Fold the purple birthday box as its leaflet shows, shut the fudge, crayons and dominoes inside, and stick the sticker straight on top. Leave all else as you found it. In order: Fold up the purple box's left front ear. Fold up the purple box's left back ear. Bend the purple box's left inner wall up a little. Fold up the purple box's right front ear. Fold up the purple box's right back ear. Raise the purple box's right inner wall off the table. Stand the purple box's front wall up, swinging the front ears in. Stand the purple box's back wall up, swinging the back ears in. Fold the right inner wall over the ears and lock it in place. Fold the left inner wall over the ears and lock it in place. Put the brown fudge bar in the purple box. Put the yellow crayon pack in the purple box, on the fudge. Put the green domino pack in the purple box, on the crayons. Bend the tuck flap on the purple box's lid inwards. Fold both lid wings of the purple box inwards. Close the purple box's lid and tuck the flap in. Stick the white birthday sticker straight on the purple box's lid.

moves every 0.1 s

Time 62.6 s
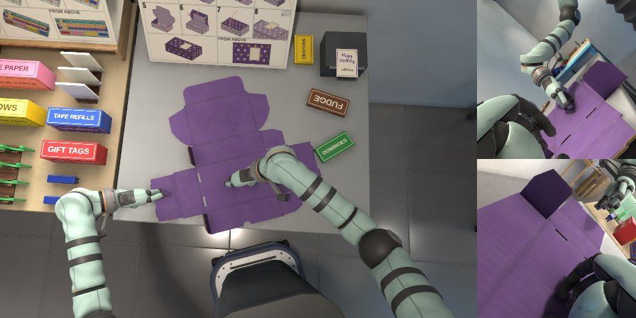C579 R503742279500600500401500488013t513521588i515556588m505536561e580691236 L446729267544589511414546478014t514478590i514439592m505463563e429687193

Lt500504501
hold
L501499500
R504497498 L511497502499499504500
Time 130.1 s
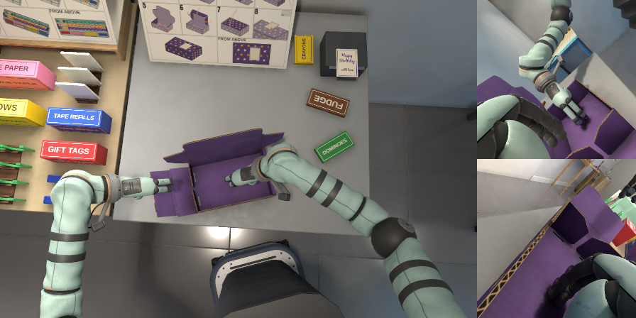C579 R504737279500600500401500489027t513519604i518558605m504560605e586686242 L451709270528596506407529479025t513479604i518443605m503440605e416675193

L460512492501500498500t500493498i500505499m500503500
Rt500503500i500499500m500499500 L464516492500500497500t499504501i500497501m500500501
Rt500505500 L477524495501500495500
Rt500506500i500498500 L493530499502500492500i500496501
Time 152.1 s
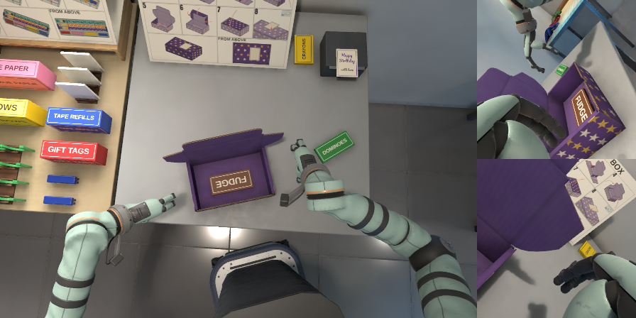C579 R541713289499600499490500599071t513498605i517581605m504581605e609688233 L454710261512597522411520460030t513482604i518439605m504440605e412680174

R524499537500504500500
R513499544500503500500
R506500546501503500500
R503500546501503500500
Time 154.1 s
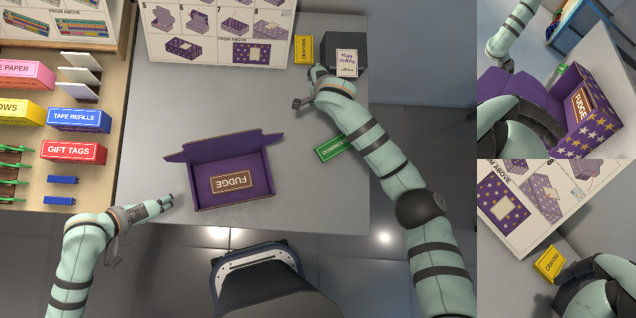C579 R551715341499600500502500600071t513498605i517581605m504581605e593670256 L453710260512597522411520458030t513482604i518439605m504440605e412680173

R512498496e509499499 B502500509
R514499496500502500500 B502500511
R515499495500503500500 B502500512
R517498495500503500500 B502500513
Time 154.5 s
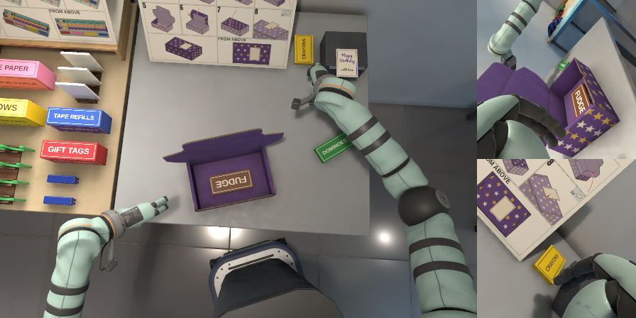C579 R551715341499600500503500600071t513498605i517581605m504581605e595671258 L450710258511597522413520456030t513482604i518439605m504440605e412680170

R518499494500503500500 B502500514
R520498494500503500500 B502500515
R521498493500503500500 B503500517
R522499493500503500500 B503500518
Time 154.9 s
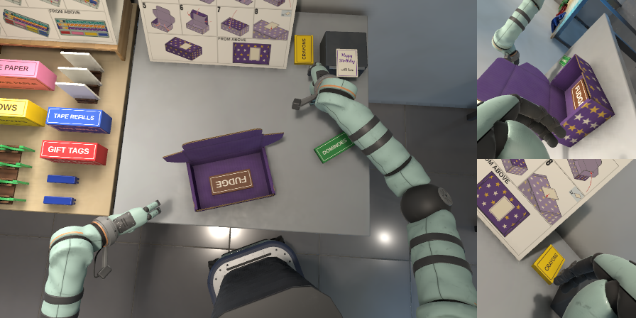C579 R551714341499600500503500600071t513498605i517581605m504581605e597672259 L445710255510597523415520451030t513482604i518439605m504440605e412680165

R523499494499504500500 B503500518
R525499493499504500500 B503500519
R525499492500504500500 B503500520
R526498492500504500500 B503500521
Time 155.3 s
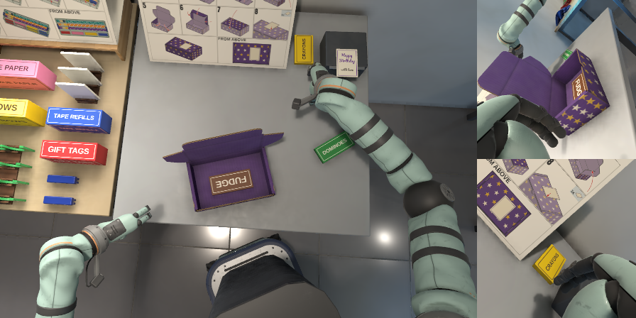C579 R551715341499600500503500600071t513498605i517581605m504581605e600674261 L440710252509597523418520446030t513482604i518439605m504440605e412680159

R527498492500504500500 B503500522
R528499492500505500500 B504500522
R529499492500505499500e521497492 B504500523
R529499492500505499500 B503500523
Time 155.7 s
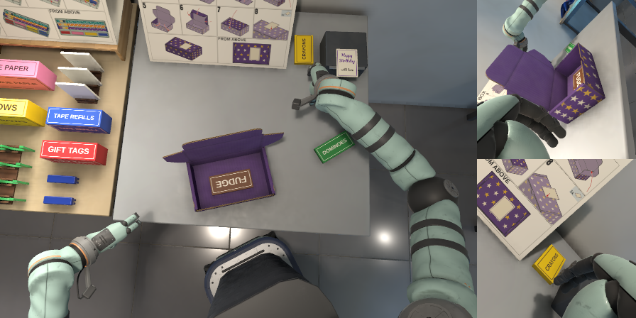C579 R551715341500600500503500600071t513498605i517581605m504581605e602673264 L433710247507597524422520441030t513482604i518439605m504440605e412680153

R529499491500505500500 B503500523
R530498490500504500500 B504500524
R530498491500504500500 B504500524
R529499492499505500500 B504500524
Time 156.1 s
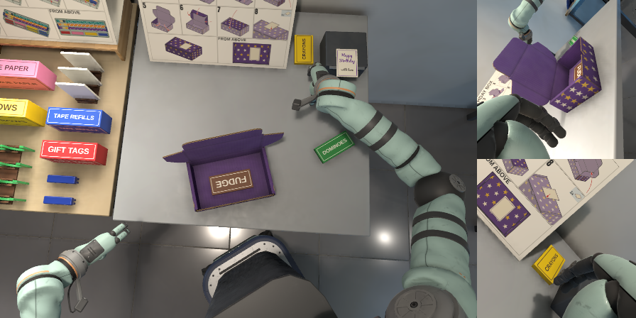C579 R551714341499600500502500600071t513498605i517581605m504581605e605672266 L427710241505597524427520435030t513482604i518439605m504440605e413680146

R529499491499505500500 B504500524
R530499491500505500500 B504500524
R530498491500505500500 B504500524
R529498491500505500500 B504500523
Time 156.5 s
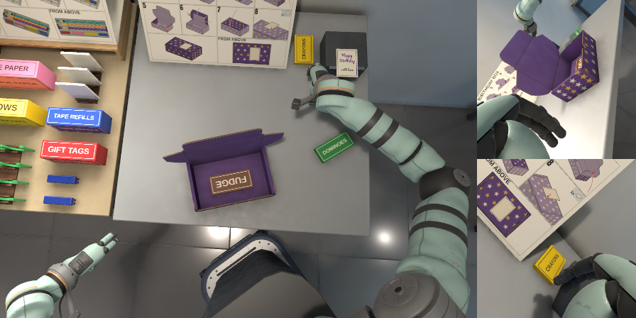C579 R550714341499600500503500600071t513498605i517581605m504581605e607670268 L422710235504597524432520430030t513482604i518439605m504440605e414680139

R528499492500504499500 B503500523
R528499492500504499500 B503500523
R528498491500505500500 B504500522
R527498492500505500500 B504500521
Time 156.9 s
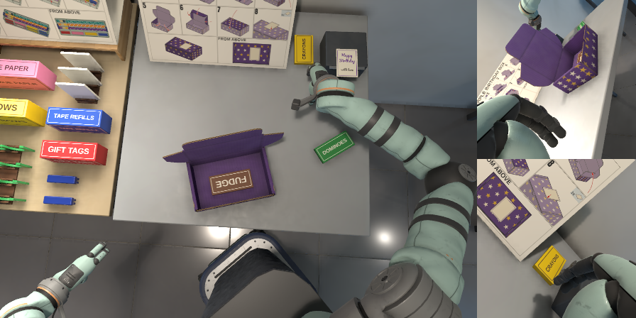C579 R550714341499600500503500600071t513498605i517581605m504581605e608667270 L417710229502597525437520425030t513482604i518439605m504440605e416680133

R525499493499504500500 B503500520
R524499493500504500500e516489492 B503500520
R524498492500504500500e516490491 B503500519
R523498493500503499500e514492491 B503500518
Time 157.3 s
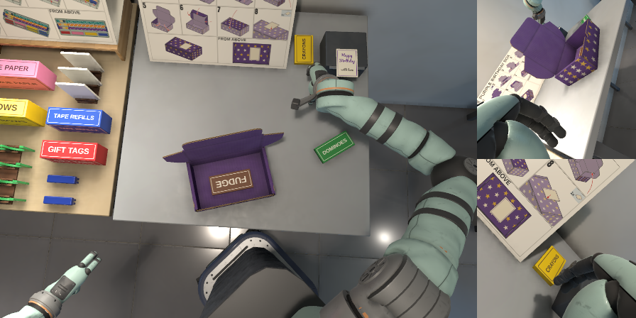C579 R550714341499600500503500600071t513498605i517581605m504581605e609663272 L413710223500597525442520421030t513482604i518439605m504440605e418680127

R521499494500503499500 B502500517
R519499494500503500500 B502500516
R519499494500503500500 B503500515
R517498495500503500500 B502500514
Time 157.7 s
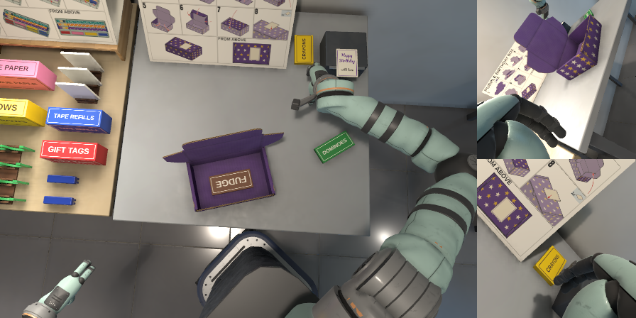C579 R550715341499600500502500600071t513498605i517581605m504581605e609660273 L410710219499597525446520418030t513482604i518439605m504440605e420680123

R515498495500503500500 B502500513
R515499495500503500500 B502500511
R513499496 B502500510
R511498496500501499500 B501500509
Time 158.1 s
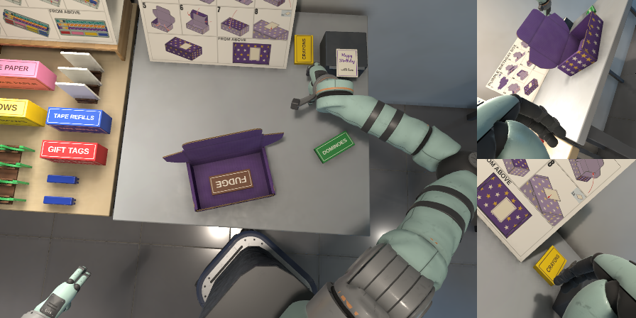C579 R550715341499600500502500600071t513498605i517581605m504581605e609658273 L408710215498597525449520417030t513482604i518439605m504440605e421680120

R509498497500502499500 B501500507
R507499497 B501500506
R505498498 B501500505
R504498498
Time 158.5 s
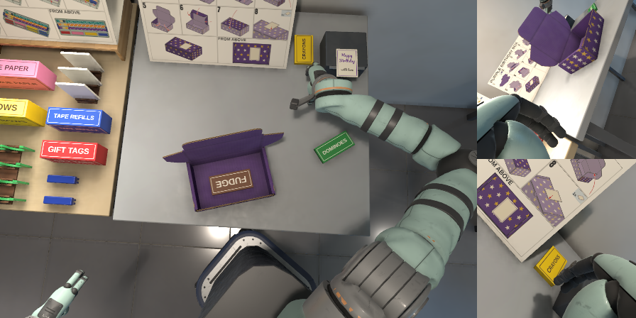C579 R549715341500600500502500600071t513498605i517581605m504581605e609657274 L407710213498597525450520416030t513482604i518439605m504440605e422680118

B500500501
hold
R501498499
hold
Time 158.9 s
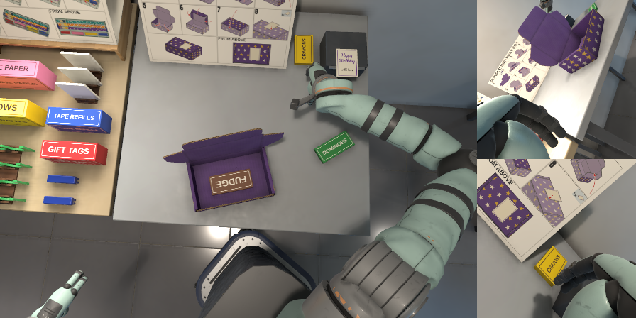C579 R550715341500600500502500600071t513498605i517581605m504581605e609657274 L406710213497597525451520415030t513482604i518439605m504440605e422680118

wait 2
Rt500499500i500502500
Rt500492499i500509497m500505499
Rt498482494i500519492m500515495
Rt500477489i500524487m500522491
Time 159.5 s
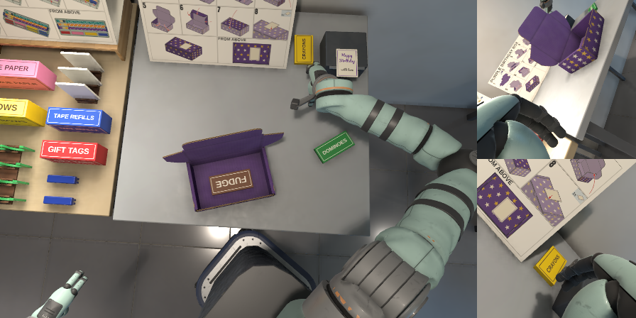C579 R550715341500600500502500600081t512490603i518590602m504586604e609657274 L406710213497597525451520415030t513482604i518439605m504440605e422680118

Rt501479486i500519488m500521489
Rt499488490i500511492
Rt501494494i500505496m500509493
Rt500498497m500505496
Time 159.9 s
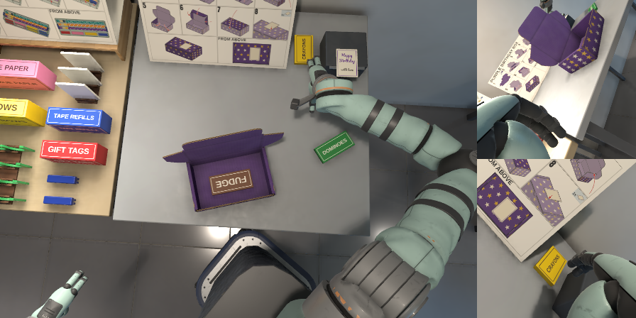C579 R550715341500600500502500600081t512470590i518609591m503608593e609657274 L406710213497597525451520415030t513482604i518439605m504440605e422680118

hold
R501500509t500504504i500495505m500496504
R502503528i500494504
R502505542i500493505m500495504
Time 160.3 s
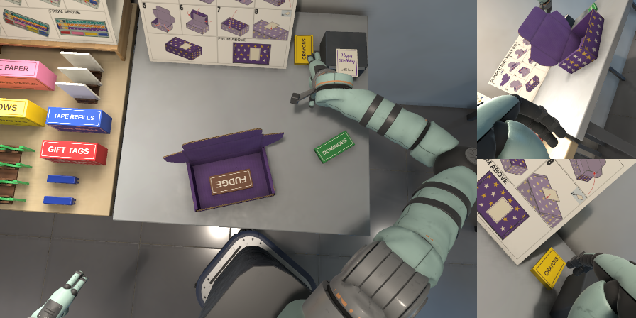C579 R550716347500600499502501600081t512472592i518606594m503607594e606658277 L406710213497597525451520415030t513482604i518439605m504440605e422680118

R502505545t500503502i500495503m500495504
R502505544501501500500
R503505543t500502501
R503508540t500503502
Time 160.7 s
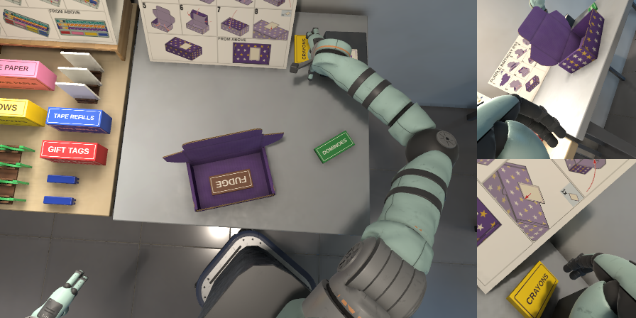C579 R551719368500600499503501600081t513475594i518601596m503602598e594661286 L406710213497597524451520415030t513482604i518439605m504440605e422680118

R501514533t500501501m500499500
R501518527t500505503i500495503m500496501
R501521522t500501500i500501500m500499500
R500517514t500505503i500497502m500498501
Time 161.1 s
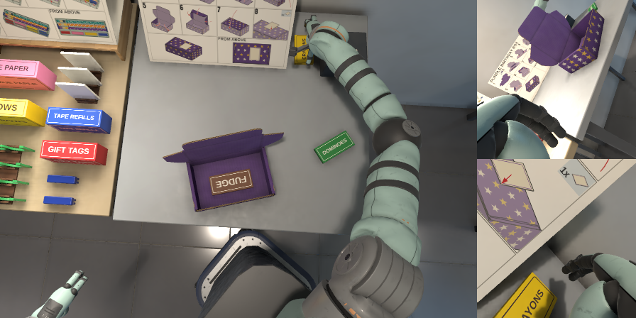C579 R552727381500600499503501600081t513479597i517599598m504600598e580665292 L406710213497597524451520415030t513482604i518439605m504440605e422680118

R500507505t500499499i500502499m500502500
hold
hold
hold
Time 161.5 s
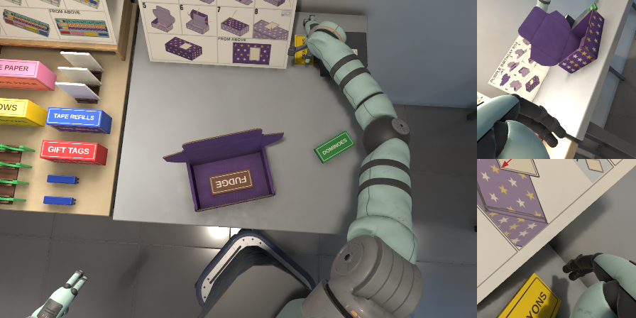C579 R552730382500600500503500600081t513478596i518601597m503601598e577666292 L407710213497597525451520415030t513482604i518439605m504440605e422680118

hold
hold
R499498499
hold
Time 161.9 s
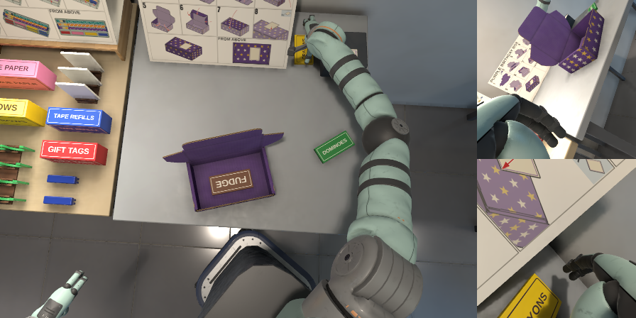C579 R551730383500600500503500600081t513478596i518601597m503602598e577666292 L406710213497597524451520415030t513482604i518439605m504440605e422680118

R500498498
hold
hold
R500509499
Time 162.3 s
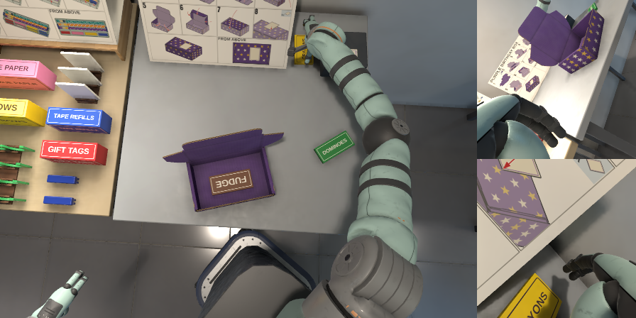C579 R551730382500600500503500600081t513478596i518601597m503602598e577666292 L406710213497597525451520415030t513482604i518439605m504440605e422680118

R501519499
R501519499
R500513499
R500506498
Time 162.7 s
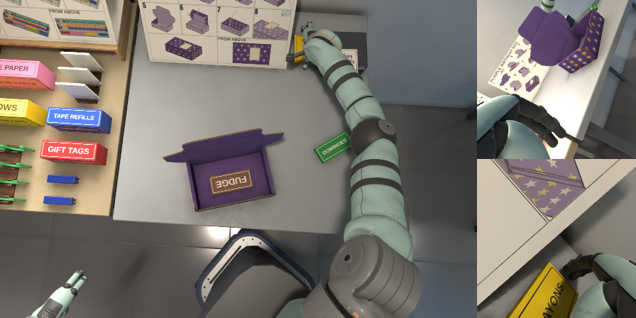C579 R552738382500600500503500600081t513478596i518601597m503602598e572669292 L406710213497597524451520415030t513482604i518439605m504440605e422680118

hold
hold
R501498499
hold
hold
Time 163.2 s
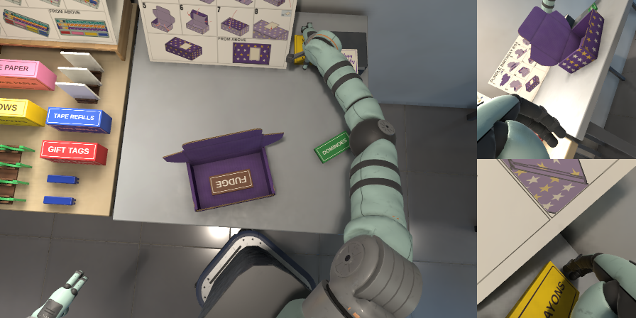C579 R552739382500600500503500600081t513478596i518601597m503602598e571669292 L406710213497597525451520415030t513482604i518439605m504440605e422680118

Rt500502502i500497502m500496502
Rt500505503i500495503m500494503
Ri500494503m500494503
Rt500503502i500495503m500495503
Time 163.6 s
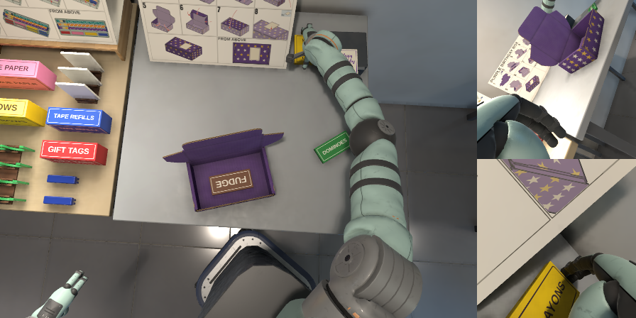C579 R552739382500600500503500600081t513482599i517596600m504596601e571669292 L406710213497597525451520415030t513482604i518439605m504440605e422680118

Ri500496503m500496503
R500499499t500501501i500497502m500496503
Rt500502501i500494503m500495502
R500499498t500504502i500494503m500495502
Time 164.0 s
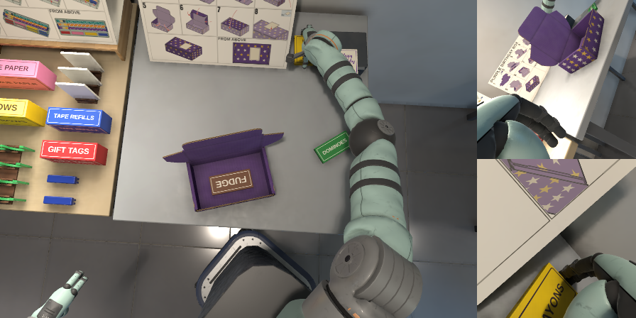C579 R552738382500600500503500600081t512484600i517591603m503593604e571669293 L406710213497597525451520415030t513482604i518439605m504440605e422680118

Rt500504502m500494501
Rt500499499i501500500
Rm500495501
Rt500505502i500496502m500500501
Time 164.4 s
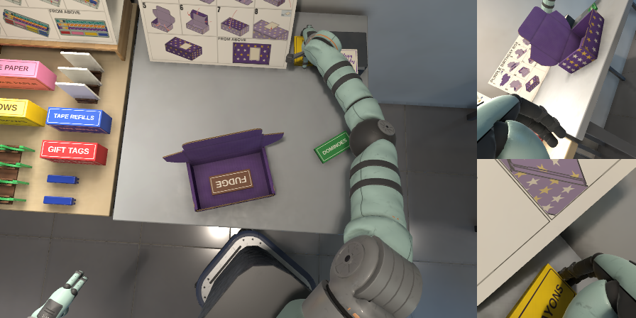C579 R552738383500600501503499600081t512483599i518591604m503590605e571669292 L406710213497597525451520415030t513482604i518439605m504440605e422680118

Rt500514505i499491503m500498501
Rt501522506i499487504m500495501
Rt501523505i499485504m500493501
Rt501523504i500484504m500492501
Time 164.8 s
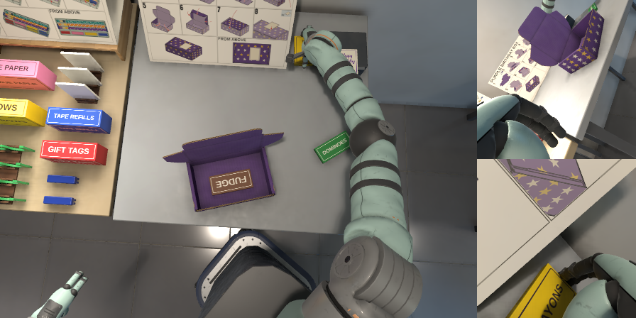C579 R551738382500600500503500600081t512486602i517590604m503589605e571669292 L406710213498597525451520415030t513482604i518439605m504440605e422680118

hold
hold
Ri499483504
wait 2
R501502500
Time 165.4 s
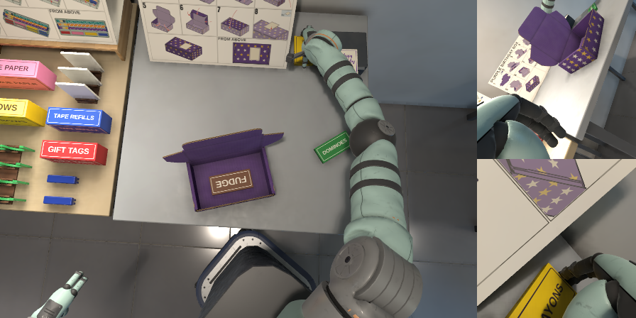C579 R551738382500600499502501600081t513487602i517591604m503590605e571669293 L406710213498597525451520415030t513482604i518439605m504440605e422680118

R501501500
R500493498
R500484496
R501475491t499519503i500481505m500490501
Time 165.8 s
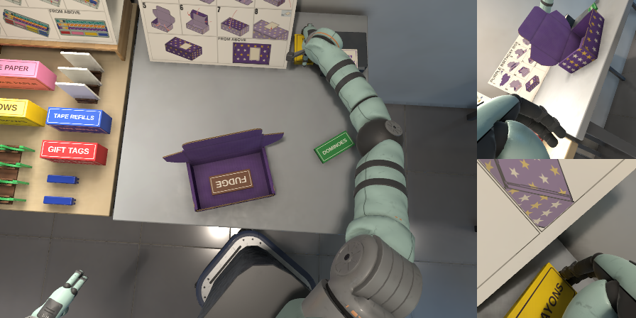C579 R551734381500600500503500600081t514488603i517592603m503591605e575668292 L406710213498597524451520415030t513482604i518439605m504440605e422680118

R501470484501500500500
R500470475
R499473468
R499479462
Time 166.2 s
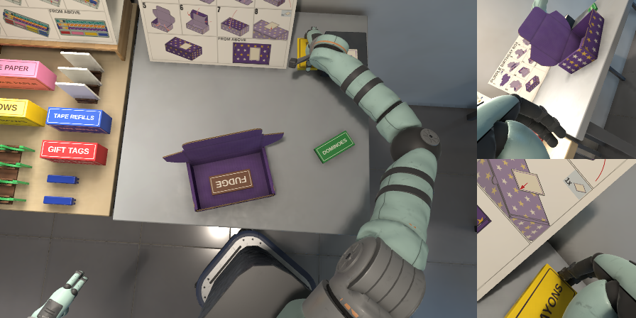C579 R551722370500600501503499600081t513487602i518591604m503590605e590664287 L407710213497597525451520415030t513482604i518439605m504440605e422680118

R499484457
R499486455
R499486455t498520503m501491501
R499486454
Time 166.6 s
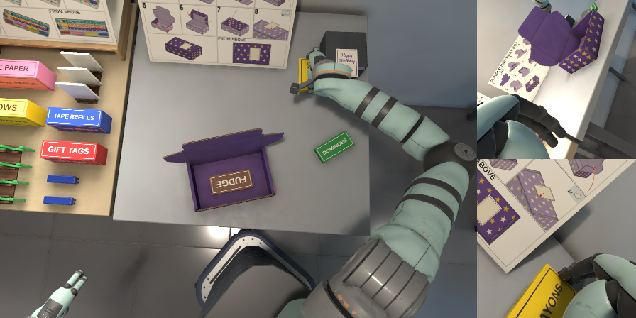C579 R551717350500600501503499600081t513487602i518591604m504590605e604660278 L406710213498597525451520415030t513482604i518439605m504440605e422680118

R499487457e520487486
R500491474e511491493
R500496491
hold
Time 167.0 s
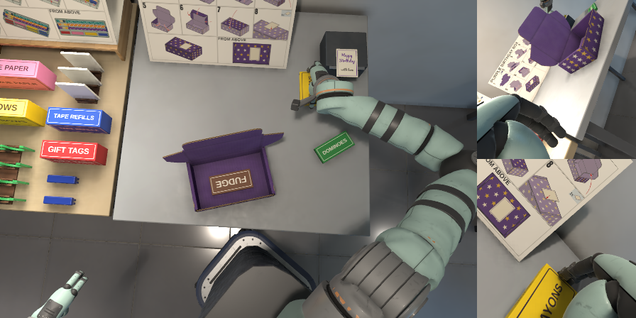C579 R550714341500600501503499600081t512487602i518591604m504590605e609656274 L406710213498597525451520415030t513482604i518439605m504440605e422681118

hold
hold
hold
R501498498t500519503i498481504
hold
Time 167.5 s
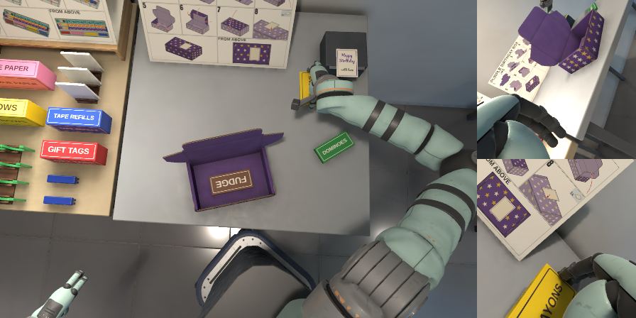C579 R550714341500600500503500600081t512487602i518590604m504590605e610656274 L406710213497597525451520415030t513482604i518439605m504440605e422681118

R501498499
hold
hold
hold
R499498499
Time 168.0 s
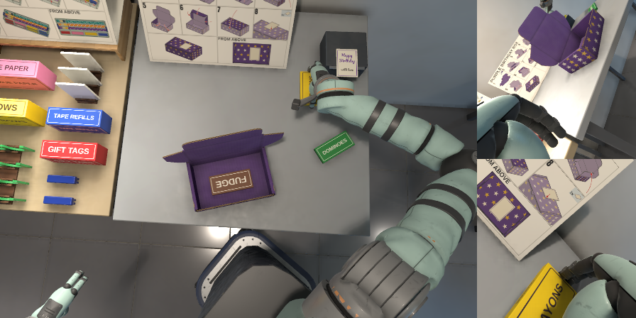C579 R551714341500600500503500600081t513487602i517590604m504590605e610656274 L406710213497597525451520415030t513482604i518439605m504440605e422681118

R498498500 B500500498
R496499500500499500500 B500500496
R494499500 B499501495
R493498501500499500500 B499501494
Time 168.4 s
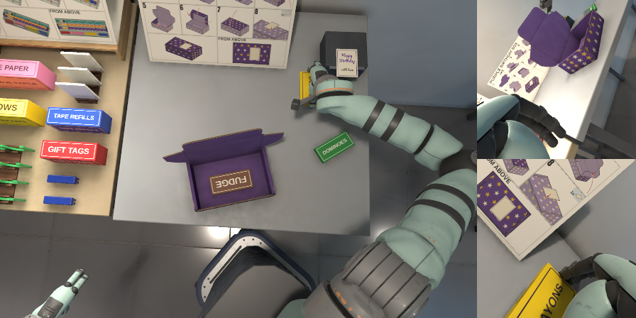C579 R550714341500600500503500600081t513487602i517590604m504590605e609657274 L407710214498597524450520416030t513482604i518439605m504440605e422681119

R492497501500498500500 B499500493
R490498502 B499500492
R489499503500498500500t499518503m500490501 B499501490
R487498503500497501500 B499501488
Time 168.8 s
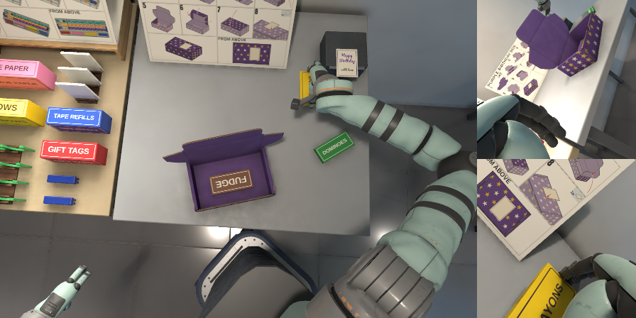C579 R550714341501600500502500600081t513487602i517590604m504590605e609658273 L408710216498597525448520417030t513482604i518439605m504440605e420681121

R486497502 B499501488
R485498503501498500500 B499501487
R483498503501497500500 B498501485
R482498504500496500500 B498501484
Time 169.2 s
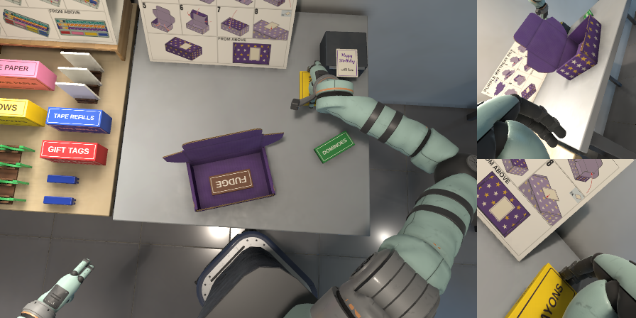C579 R550714341500600500503500600081t513487602i517590604m504590605e609660272 L410710220499597525444520420030t513482604i518439605m504440605e418681124

R481498504500496500500 B498502484
R479498504500497500500t499517503i500481504 B498502483
R478497504500496500500 B498501481
R478498505500496501500 B498501480
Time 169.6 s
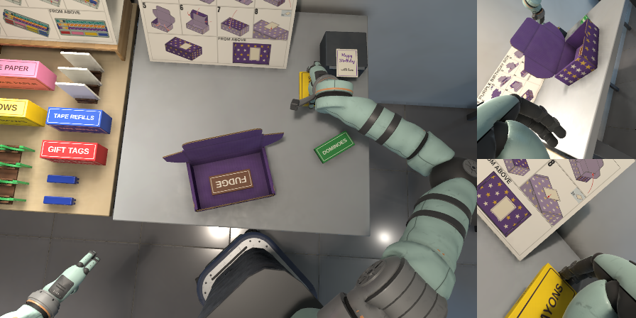C579 R550714341501600500502500600081t513487602i518590604m504590605e608663271 L412710225501597525440520423030t513482604i518439605m504440605e416681129

R477499506500496501500 B498502480
R476498506501496500500 B498502479
R475497505501496500500 B498502478
R474498505500495501500 B497502478
